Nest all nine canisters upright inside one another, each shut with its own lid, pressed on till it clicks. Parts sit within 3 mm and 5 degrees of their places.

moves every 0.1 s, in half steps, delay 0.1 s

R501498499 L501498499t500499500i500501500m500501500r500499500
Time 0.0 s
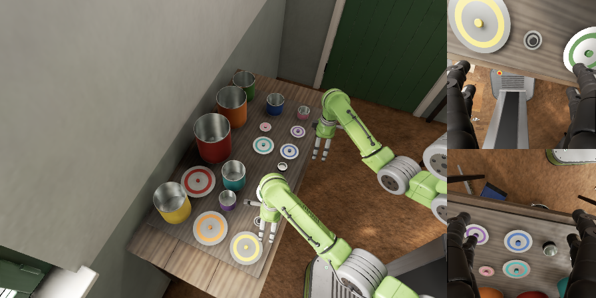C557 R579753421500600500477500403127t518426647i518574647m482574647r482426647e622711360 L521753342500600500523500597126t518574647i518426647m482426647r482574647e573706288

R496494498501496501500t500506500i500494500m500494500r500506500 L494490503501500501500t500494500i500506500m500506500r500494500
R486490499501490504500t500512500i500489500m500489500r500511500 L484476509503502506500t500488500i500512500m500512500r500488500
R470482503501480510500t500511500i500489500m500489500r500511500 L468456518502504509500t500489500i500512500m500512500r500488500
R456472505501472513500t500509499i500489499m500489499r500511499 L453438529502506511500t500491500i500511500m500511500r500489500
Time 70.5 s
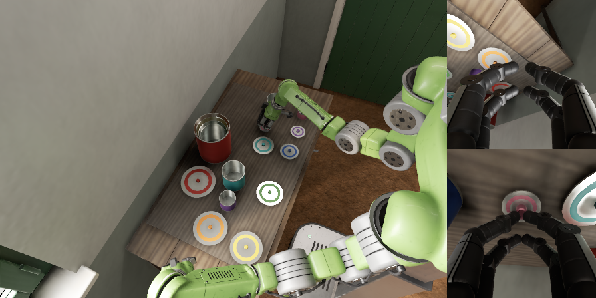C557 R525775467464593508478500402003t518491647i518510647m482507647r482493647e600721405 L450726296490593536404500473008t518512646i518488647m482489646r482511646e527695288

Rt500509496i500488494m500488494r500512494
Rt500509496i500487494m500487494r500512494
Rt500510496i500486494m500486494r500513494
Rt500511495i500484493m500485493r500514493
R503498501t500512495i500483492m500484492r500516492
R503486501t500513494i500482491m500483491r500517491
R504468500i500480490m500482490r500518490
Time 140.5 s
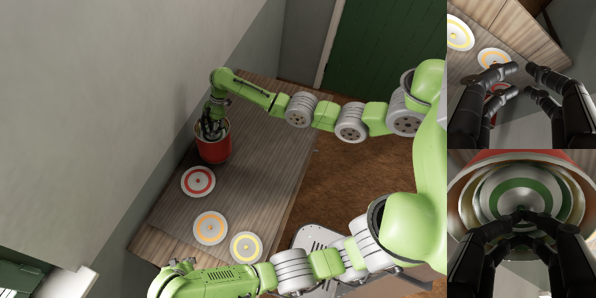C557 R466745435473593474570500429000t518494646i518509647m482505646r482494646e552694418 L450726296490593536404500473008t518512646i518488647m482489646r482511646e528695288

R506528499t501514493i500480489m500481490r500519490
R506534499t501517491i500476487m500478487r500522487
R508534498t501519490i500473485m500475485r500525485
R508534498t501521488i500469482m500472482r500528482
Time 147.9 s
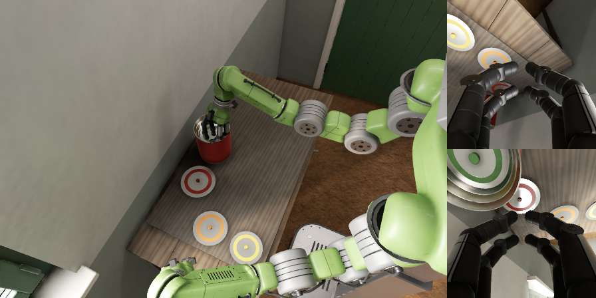C557 R472725412473593475570501429008t518488647i518512646m482512647r482488646e558693405 L450726296490593536404500473008t518512646i518488647m482489646r482511646e528694288

R531524396
R530530398
R531536400
R532540402
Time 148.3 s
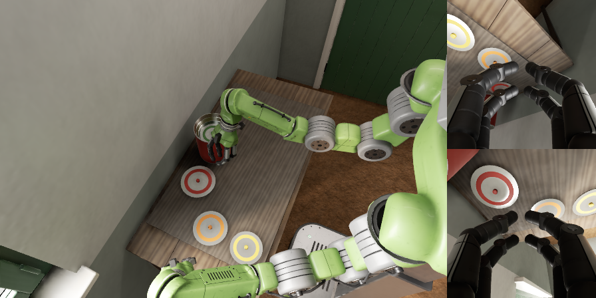C557 R478728393473593475570501429008t518488647i518512646m482512647r482488646e566701394 L450726296490593536404500473008t518512646i518488647m482489646r482511646e527694288

R530542403
R529544405
R529544405
R529544405
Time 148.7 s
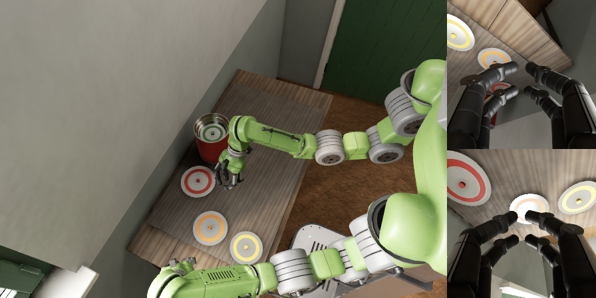C557 R484738370473593474570501429008t518488647i518512646m482512647r482488646e573708386 L450726296490593536404500473008t518512646i518488647m482489646r482511646e527694288

R529546405
R529546405
R530546407
R530548407
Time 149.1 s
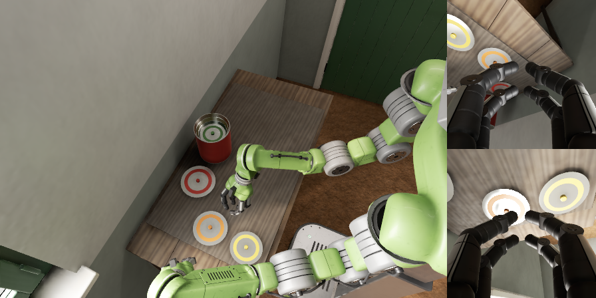C557 R489748350474593474570500429008t518488647i518512646m482512647r482488646e578714378 L450726296490593536404500473008t518512646i518488647m482489646r482511646e527695288

R527550411
R527554415
R525556428
R519554444
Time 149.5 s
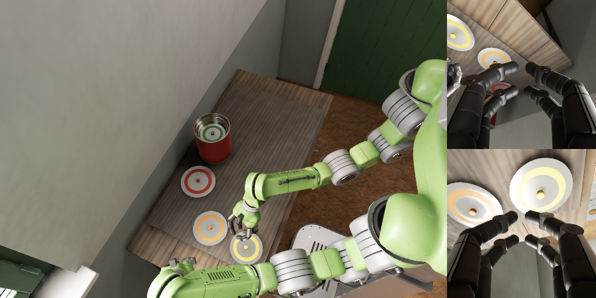C557 R494758331474593474570500429008t518488647i518512646m482512647r482488646e582718372 L450726296490593536404500473008t518512646i518488647m482489646r482511646e527695288

R512544465
R507532483
R504516496
hold
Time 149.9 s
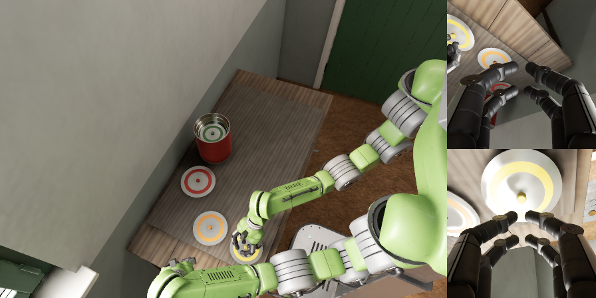C557 R497768322474593474571500429008t518488647i518512646m482512647r482488646e583721370 L450726296490593536404500473008t518512646i518488647m482489646r482511646e527695288

hold
R503498501
R503500501
R503512501
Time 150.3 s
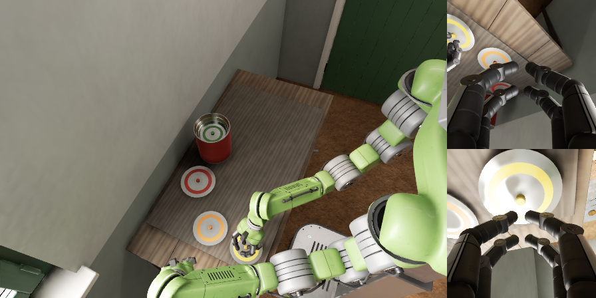C557 R497769322474593474570500429008t518488647i518512646m482512647r482488646e583722370 L450726296490593536404500473008t518512646i518488647m482489646r482511646e527695288

R504524503
R504528503
R503522501
R502512499
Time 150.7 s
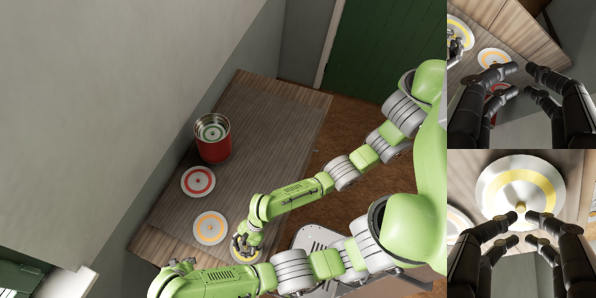C557 R497774322474593474571500429008t518488647i518512646m482512647r482488646e584723370 L450726296490593536404500473008t518512646i518488647m482489646r482511646e527695288

R503506501
R503502501
hold
hold
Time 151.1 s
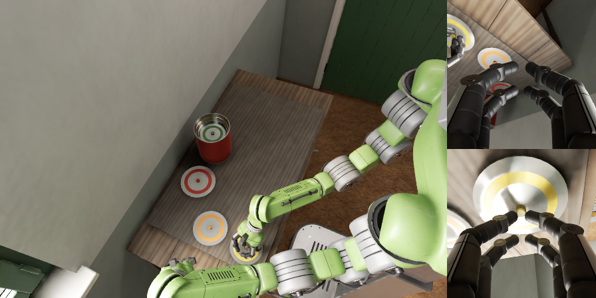C557 R497775322474593474571500429008t518488647i518512646m482512647r482488646e584723370 L450726296490593536404500473008t518512646i518488647m482489646r482511646e527695288

hold
hold
hold
R502500504
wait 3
Rt500505500i500495500m500495500r500505500
hold
Rt500503500i500498500m500495500
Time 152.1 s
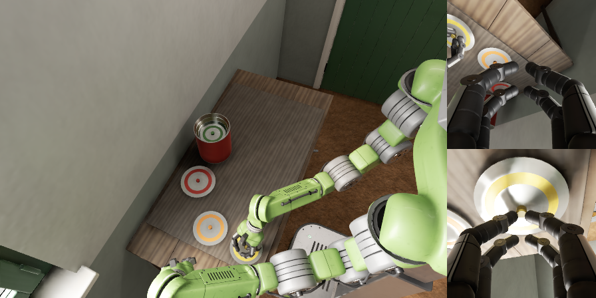C557 R497775322474593474570500429007t518489647i518512647m482511647r482489646e584723370 L450726296490593536404500473008t518512646i518488647m482489646r482511646e527695288

Rt500499499i500501499m500495500r500505500
Rt500507496i500490495m500492496r500508496
R502498499t500508497i500489496
Ri500491497
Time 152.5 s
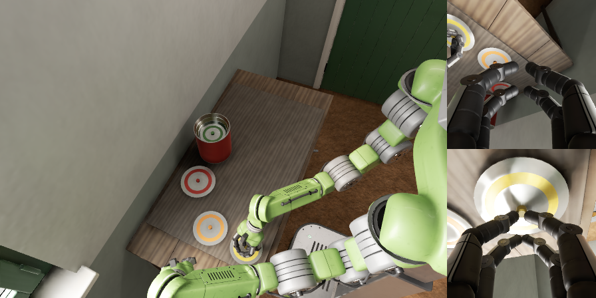C557 R497775322474593474570500429004t518491646i518510646m482507647r482494647e584723370 L450726296490593536404500473008t518512646i518488647m482489646r482511646e527695288

Rt500506498i500490496m500492496r500507496
Rt500507497i500489495m500491496r500509496
Ri500487494m500490495r500510495
R503492501t500508496i500486494m500489495r500511495
R503476501t500509496i500485493m500487494r500512494
R501456511t500510495i500484492m500486493r500514493
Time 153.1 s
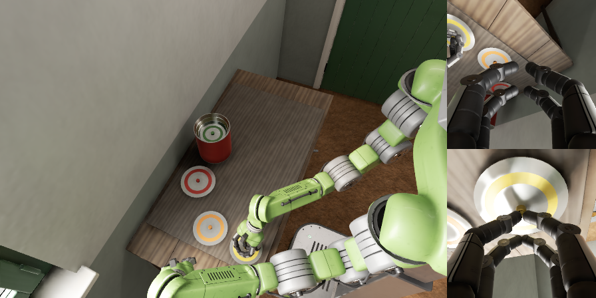C557 R497775322474593474571500429000t518493646i518509646m482506645r482494645e584723370 L450726296490593536404500473008t518512646i518488647m482489646r482511646e527695288

R496442529t500511495i500483492
R488434553
R482430571t500512494i500481491m500484492r500516492
R479432584t500514493i500479489m500482490r500518490
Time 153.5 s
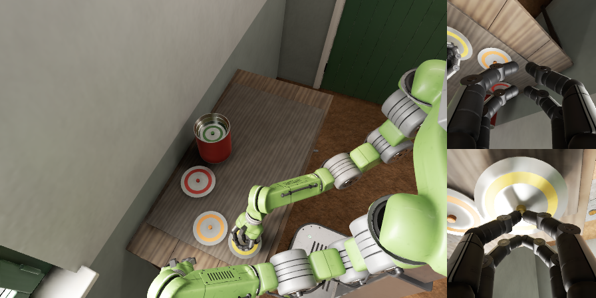C557 R495764328473593474570500429000t519493646i518509646m482505645r482494645e583720372 L450726296490593536404500473008t518512646i518488647m482489646r482511646e527695288

R477434589t500515492i500477488m500481489r500519489
R476438592i500476487m500479489r500520489
R476440592t500516491i500475486m500478488r500521488
R477442594t500517490i500474485m500477487r500523487
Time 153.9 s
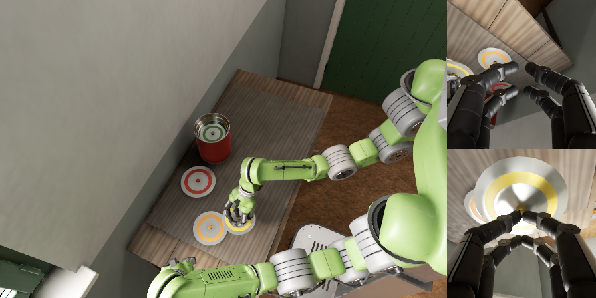C557 R490751346473593473570500429000t519493646i518509647m482505645r482495645e579715377 L450726296490593536404500473008t518512646i518488647m482489646r482511646e527695288

R477442594m500478487r500522487
R478444596t499511495i500482491m500486493r500514493
R476446596i500483492
R476446596
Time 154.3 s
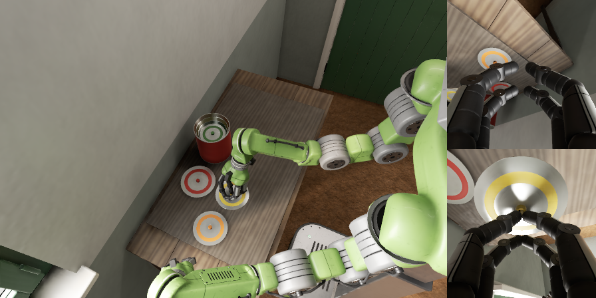C557 R485739365474593474571500429000t519493646i518509647m482505645r482495645e574709384 L450726296490593536404500473008t518512646i518488647m482489646r482511646e527695288

R476450596
R476452596
R475454599
R476458601
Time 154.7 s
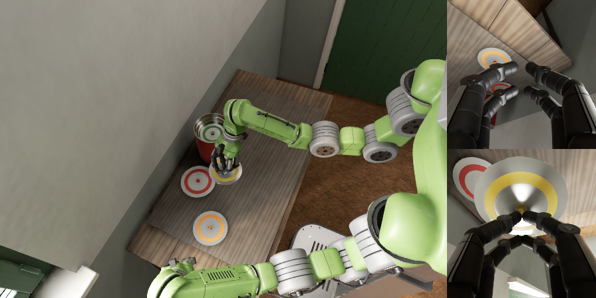C557 R480729385474593473571500429000t518493646i518509647m482505645r482495645e567700392 L450726296490593536404500473008t518512646i518488647m482489646r482511646e527695288

R475462604
R473472604
R473480604t500513493i500479489m500482491r500518491
R474490606t500516491i500476486m500479488r500521488
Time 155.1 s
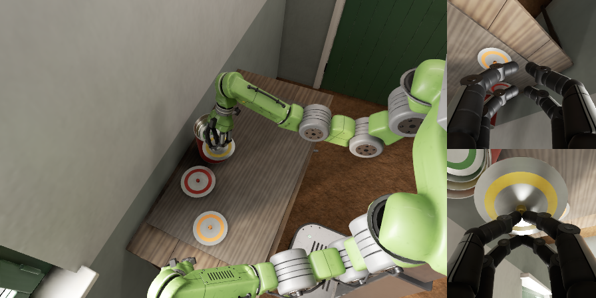C557 R474722404474593473571499429000t518493646i518509647m482505645r482495645e559691403 L450726296490593536404500473008t518512646i518488647m482489646r482511646e528695288

R475500604t500518490i500472484m500476486r500524486
R479514593t500521488i500469481m500473483r500527483
R483530575t500523486i500466478m500470480r500530480
R490540552t500524485i500465477m500469479r500531479
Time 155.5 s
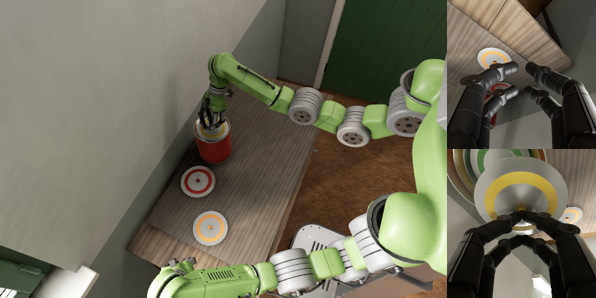C557 R468722428474593473571499429000t519494646i518509647m482505645r482495645e553684414 L450726296490593536404500473008t518512646i518488647m482489646r482511646e528695288

R496538529
R501526511
Rt499521487i500468480m500472482r500528482
Rt499515492i500476487m500480489r500520489
